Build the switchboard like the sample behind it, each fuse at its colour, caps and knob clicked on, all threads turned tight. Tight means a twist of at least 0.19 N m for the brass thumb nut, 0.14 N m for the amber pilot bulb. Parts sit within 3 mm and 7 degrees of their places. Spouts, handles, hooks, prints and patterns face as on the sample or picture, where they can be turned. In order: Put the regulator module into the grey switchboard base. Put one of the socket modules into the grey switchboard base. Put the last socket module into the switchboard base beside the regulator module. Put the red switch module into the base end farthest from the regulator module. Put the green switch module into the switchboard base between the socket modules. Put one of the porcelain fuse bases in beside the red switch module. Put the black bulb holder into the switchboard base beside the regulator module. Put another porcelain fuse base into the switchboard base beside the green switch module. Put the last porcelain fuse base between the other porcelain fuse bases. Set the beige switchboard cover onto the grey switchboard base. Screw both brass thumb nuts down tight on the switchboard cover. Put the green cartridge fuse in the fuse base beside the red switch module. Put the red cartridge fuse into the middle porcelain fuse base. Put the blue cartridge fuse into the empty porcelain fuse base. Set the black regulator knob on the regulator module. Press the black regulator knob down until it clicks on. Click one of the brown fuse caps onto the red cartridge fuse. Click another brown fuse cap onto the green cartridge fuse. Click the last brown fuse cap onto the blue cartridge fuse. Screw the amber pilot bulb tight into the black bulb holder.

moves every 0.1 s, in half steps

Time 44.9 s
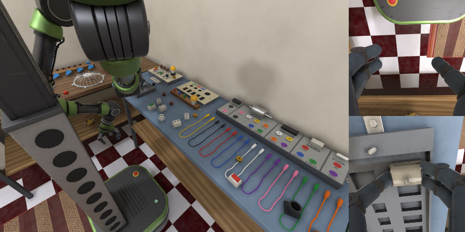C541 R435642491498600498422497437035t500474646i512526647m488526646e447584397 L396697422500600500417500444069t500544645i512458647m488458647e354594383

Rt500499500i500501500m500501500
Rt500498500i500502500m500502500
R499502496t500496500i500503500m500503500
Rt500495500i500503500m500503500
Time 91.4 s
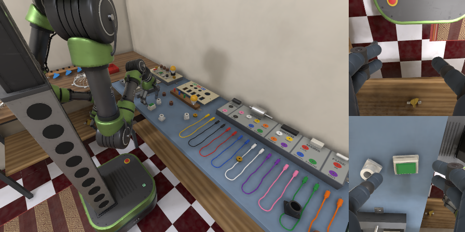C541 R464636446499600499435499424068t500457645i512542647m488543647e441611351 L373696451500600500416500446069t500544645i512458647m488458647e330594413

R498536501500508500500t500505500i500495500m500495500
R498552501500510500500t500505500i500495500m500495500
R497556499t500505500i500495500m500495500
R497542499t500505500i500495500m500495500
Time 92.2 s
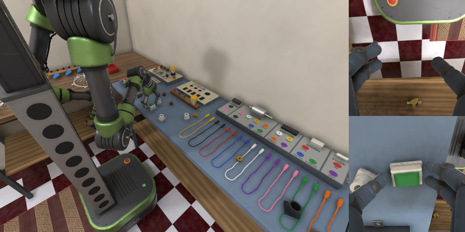C541 R464645446499600499431498427045t500469645i512531647m488531647e440610349 L373696451500600500416500446069t500544645i512458647m488458647e330594413

Rt500505500i500495500m500494500
Rt500505500i500495500m500494500
Rt500505500i500495500m500494500
Rt500501500i500499500m500498500
Rt500506498i500495499m500495498
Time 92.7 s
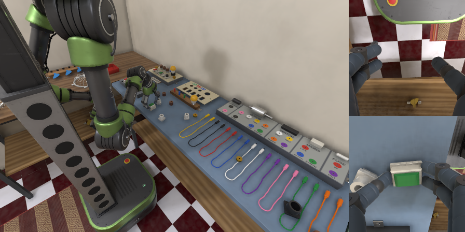C541 R464645446499600499431498427037t500473646i512527647m488526648e440610349 L373696451500600500416500446069t500544645i512458647m488458647e330594413

Rt500512496i500491497m500491497
Rt500515495i500489497m500488496
R497498499
R497486499i500489497m500488497
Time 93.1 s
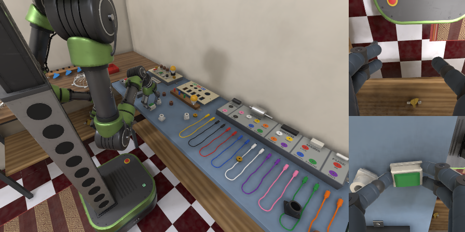C541 R464645446499600499431498427035t500474645i512526647m488526647e440610349 L373697451500600500416500446069t500544645i512458647m488458647e330594413

R494468502
R482450520500502500500
R465438544
R446440575500504500500
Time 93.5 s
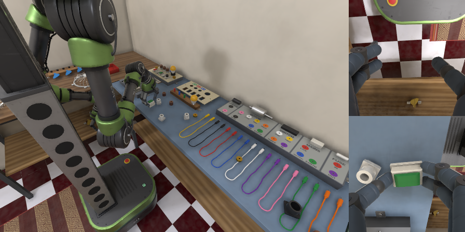C541 R462639448499600499431499428035t500474645i512526647m488526647e441611354 L373696451500600500416500446069t500544645i512458647m488458647e330594413

R427448599500506500500
R417462616500508500500
R409470624498508501500
R408476626500508500500
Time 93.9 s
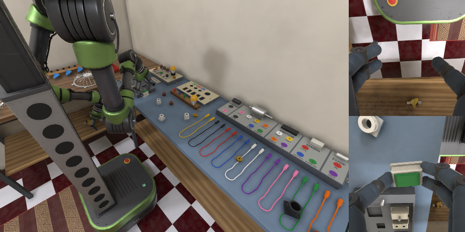C541 R451631465499600499428498430035t500474645i512526647m488526647e441611373 L373697451500600500416500446069t500544645i512458647m488458647e330594413

R408478626500508500500
R408478626500508500500
R408480626500508500500
R409486626501508502500
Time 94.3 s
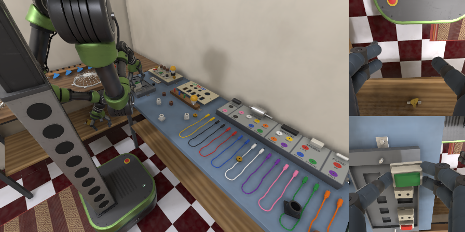C541 R436628485499600498425498433035t500474645i512526647m488526647e436605395 L373697451500600500416500446069t500544645i512458647m488458647e330594413

R412496622503508501500
R426516602503506501500
R441534579
R464546546
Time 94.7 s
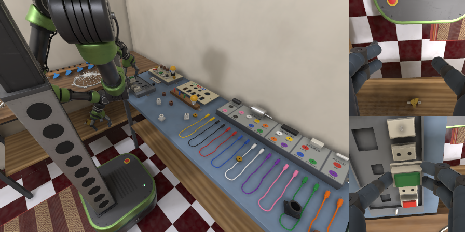C541 R424629503499600498423498436035t500474645i512526647m488526647e430597411 L372697451500600500416500446069t500544645i512458647m488458647e330594413

R482544520
R493534505
R497522499
R499514498
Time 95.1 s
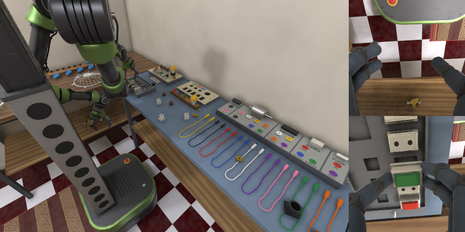C541 R422635506499600499423498436035t500474645i512526647m488526647e429596412 L373697451500600500416500446069t500544645i512458647m488458647e330594413

hold
R501506497
hold
hold
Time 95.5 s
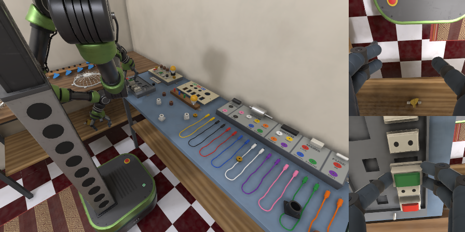C541 R422636506499600499423498436035t500474645i512526647m488526647e429596412 L372697451500600500416500446069t500544645i512458647m488458647e330594413

hold
hold
hold
R500500496
R500498496
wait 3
R499510498
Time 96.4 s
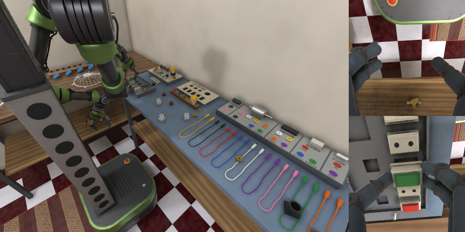C541 R422636506499600499423498436035t500474645i512526647m488526647e429596412 L372697451500600500416500446069t500544645i512458647m488458647e330594413

R499518498
R499526498498500501500
R499526498
R501526497
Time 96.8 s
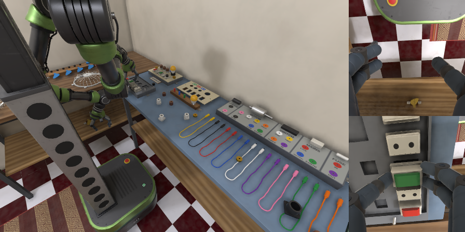C541 R422639506498600498423498436035t500474645i512526647m488526647e429596412 L372697451500600500416500446069t500544645i512458647m488458647e330594413

R501524497
R500518496
hold
hold
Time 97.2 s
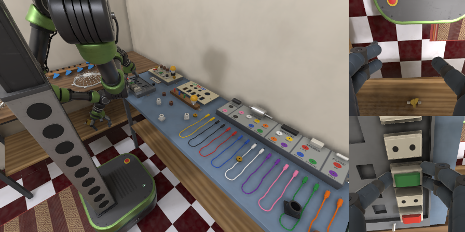C541 R422642506498600498423497436035t500474645i512526647m488526647e429596412 L372697451500600500416500446069t500544645i512458647m488458647e330594413

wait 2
Rt500507499i500494499m500494499
Rt500501500i500499500m500499500
Rt500499500i500502500m500501500
R499502498t500497500i500503500m500503500
Rt500497500i500504500m500504500
Rt500494500i500505500m500506500
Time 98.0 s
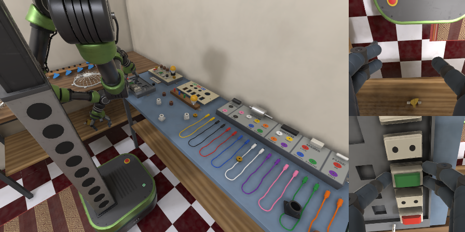C541 R422642506498600498423497436041t500471645i512529647m488529647e429596412 L372697451500600500416500446069t500544645i512458647m488458647e330594413

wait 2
Ri500503500m500503500
Rm500503500
Rm500503500
Rm500503500
R499492496i500503500m500504500
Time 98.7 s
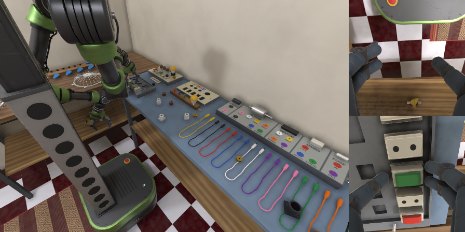C541 R422642506498600498423497436049t500466645i512532647m488532647e429596412 L373697451500600500416500446069t500544645i512458647m488458647e330594413

R499478496
R506464489
R521458477502498499500i500499500m500499500
R545462457502496499500
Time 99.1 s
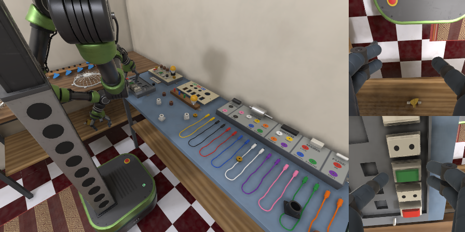C541 R423638505498600498423497436052t500466645i512535647m488535647e429597411 L372697451500600500416500446069t500544645i512458647m488458647e330594413

R574472430500494500500m500498500
R596482411500492500500
R612492396500492500500
R617496392500490500500
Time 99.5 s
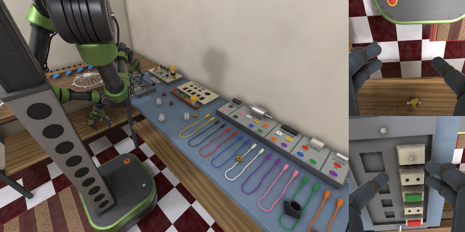C541 R436634494498600498426498433050t500466645i512533647m488534647e436603400 L373697451500600500416500446069t500544645i512458647m488458647e330594413

R618500390500490500500
R618502390499490498500
R620504389499490498500
R616506390499490498500
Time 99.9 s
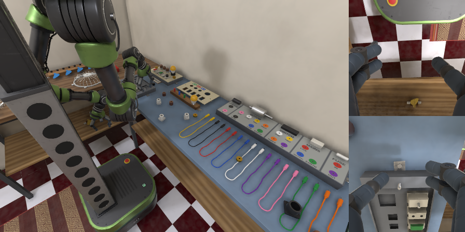C541 R455634477498600498429498429050t500466645i512533647m488534647e442609383 L373697451500600500416500446069t500544645i512458647m488458647e330594413

R614510395500490500500
R595518409
R572526431
R545526457499498498500
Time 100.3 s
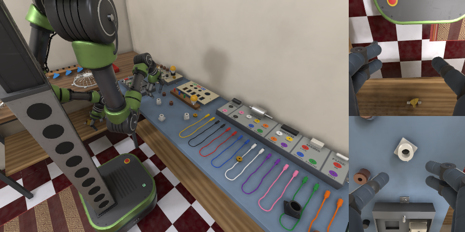C541 R471636462498600499432497426050t500466645i512533647m488534647e443611370 L373696451500600500416500446069t500544645i512458647m488458647e330594413

hold
hold
R500504496
hold
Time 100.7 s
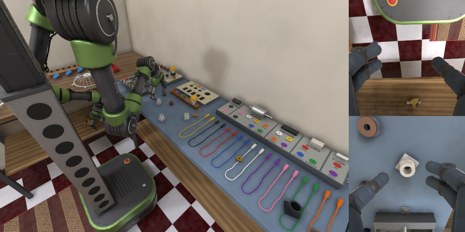C541 R474638460498600498433498426050t500466645i512533647m488534647e443611367 L373697451500600500416500446069t500544645i512458647m488458647e330594413

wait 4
R498502501
hold
hold
hold
R497512499501498502500t500504500i500496500m500496500
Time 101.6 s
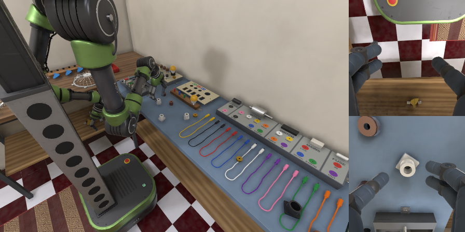C541 R474638460499600498433498426050t500466645i512533647m488534647e443611367 L373697451500600500416500446069t500544645i512458647m488458647e330594413

R499524498i500495500m500495500
R499534496499498503500t500505500i500495500m500495500
R499536496498498501500t500505500i500495500m500495500
Rt500504500i500495500m500495500
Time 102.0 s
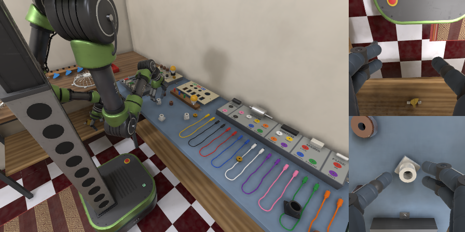C541 R474643460497600497434496425038t500472645i512527647m488528647e443611366 L373697451500600500416500446069t500544645i512458647m488458647e330594413

R497516499t500504500i500495500m500495500
Rt500504500i500495500m500495500
Rt500504500i500495500m500495500
Rt500504500i500495500m500495500
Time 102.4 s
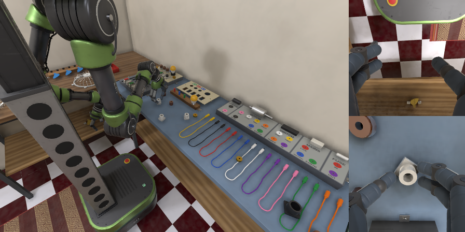C541 R474644460498600497434496425027t500477645i512521647m488522647e443611366 L373697451500600500416500446069t500544645i512458647m488458647e330594413

Rt500504500i500495500m500495500
Rt500504500i500495500m500495500
Rt500504500i500495500m500495500
Rt500504500i500495500m500495500
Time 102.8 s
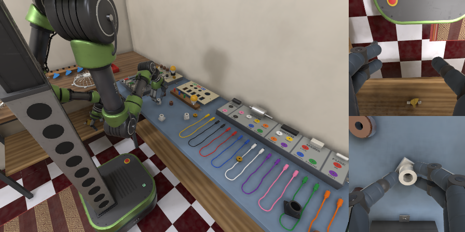C541 R474644460498600497434496425018t500481645i512516647m488516647e443611366 L373697451500600500416500446069t500544645i512458647m488458647e330594413

Rt500499500i500499500m500495500
Rt500499500m500495500
Rt500504499i500496499m500498499
R499498498t500510497i500493498m500496498
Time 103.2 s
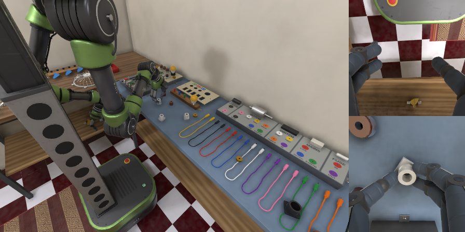C541 R474644460498600497434496425016t500481645i512515647m488513647e443611366 L373697451500600500416500446069t500544645i512458647m488458647e330594413

R499482498t500512496i500492497m500495497
R498462501i500492497
R488442513502496499500i500491497m500494498
R472430532502492499500i500490497
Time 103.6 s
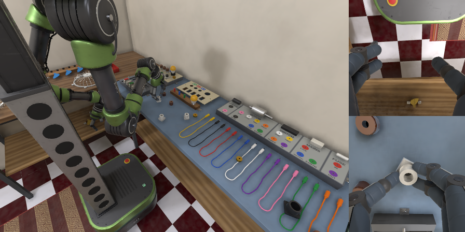C541 R473638461498600498434497425014t500483645i512516647m488513646e443611367 L373696451500600500416500446069t500544645i512458647m488458647e330594413

R448434565500486500500i500490496
R428446595500480500500
R410462617500476500500t500510496i500489496m500493497
R404474628500472500500
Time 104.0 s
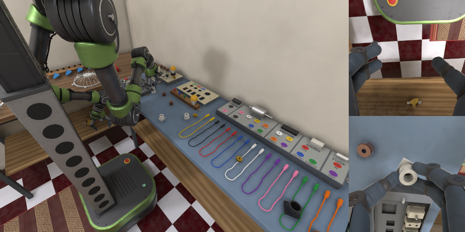C541 R462630475498600497443497418013t500483645i512515647m488513646e444609380 L373697451500600500416500446069t500544645i512458647m488458647e330594413

R399480632500470500500t500511496i500489496
R399484632501468502500t500512495i500488495m500492497
R398484630501468502500i500487495
R398486630501468502500
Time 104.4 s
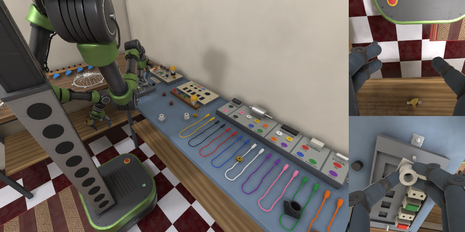C541 R447628496499600496457496410013t500484644i512515647m488512646e441604399 L373697451500600500416500446069t500544645i512458647m488458647e330594413

R399486632503468501500
R399488632503470501500
R399492632503472501500
R403500626503474501500
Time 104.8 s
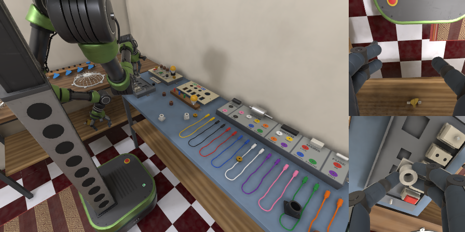C541 R431626518499600496472496404013t500484644i512515647m488512646e436594416 L372697451500600500416500446069t500544645i512458647m488458647e330594413

R416518610503478501500
R433536586503482501500
R458548553503488501500
R480548525
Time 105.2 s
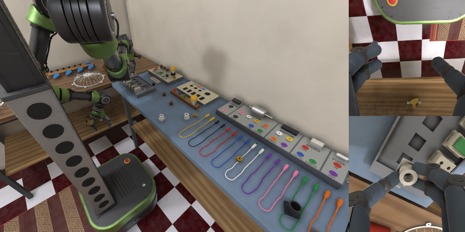C541 R421631531499600496482496402013t500484644i512515647m488512646e431582429 L372697451500600500416500446069t500544645i512458647m488458647e330594413

R493538505
R499526498
hold
R500508496
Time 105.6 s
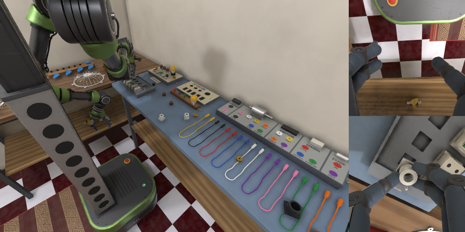C541 R420635532499600497482497402013t500484644i512515647m488512646e430582430 L372697451500600500416500446069t500544645i512458647m488458647e330594413

R501504497
hold
hold
R500500496
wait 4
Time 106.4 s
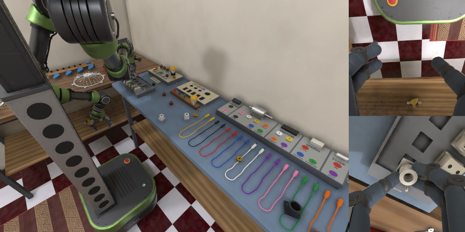C541 R421635532499600497482497402013t500484644i512515647m488512646e431582429 L372697451500600500416500446069t500544645i512458647m488458647e330594413

R500498494
R502498493
hold
hold
hold
